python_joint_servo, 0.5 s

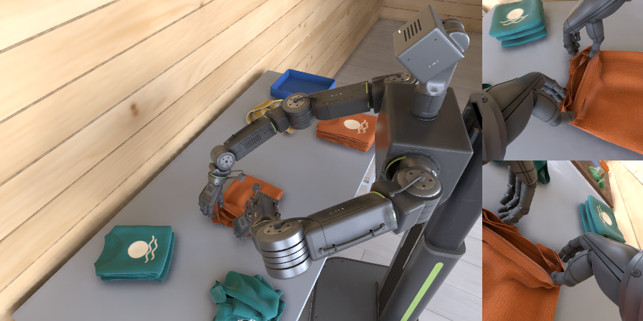R joints 74 -1 -100 42 102 -45 -31, 602 72 33, -5 -12 -99, 38 92 -13, 29, tips 13 19 104, 18 60 105, 3 60 105, -10 60 102, -23 61 92. L joints 91 41 -126 112 47 -46 129, 477 114 39, -14 -48 -87, -84 -40 36, 29, tips 13 -19 104, 18 -60 105, 3 -60 105, -10 -60 103, -23 -62 92. Torso joints 739. Base. Camera 276 778 981, 22 -70 -68, -96 -26 -5
right.servo_j([1.300, -0.020, -1.738, 0.725, 1.779, -0.793, -0.549])
right.gripper.move(0.029)
right.move_thumb(0.013, 0.019, 0.104)
right.move_index(0.018, 0.060, 0.105)
right.move_middle(0.003, 0.060, 0.105)
right.move_ring(-0.010, 0.060, 0.102)
right.move_little(-0.023, 0.061, 0.092)
left.servo_j([1.589, 0.719, -2.195, 1.952, 0.822, -0.804, 2.254])
left.gripper.move(0.029)
left.move_thumb(0.013, -0.019, 0.104)
left.move_index(0.018, -0.060, 0.105)
left.move_middle(0.003, -0.060, 0.105)
left.move_ring(-0.010, -0.060, 0.103)
left.move_little(-0.023, -0.062, 0.092)
torso.move(0.739)
base.move(0.000, 0.000, 0.000)

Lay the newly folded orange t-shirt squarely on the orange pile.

right.servo_j([1.316, -0.006, -1.725, 0.779, 1.753, -0.759, -0.478])
right.gripper.move(0.028)
right.move_thumb(0.013, 0.019, 0.105)
right.move_index(0.018, 0.059, 0.105)
left.servo_j([1.649, 0.770, -2.203, 1.976, 0.885, -0.795, 2.182])
left.move_middle(0.003, -0.061, 0.105)
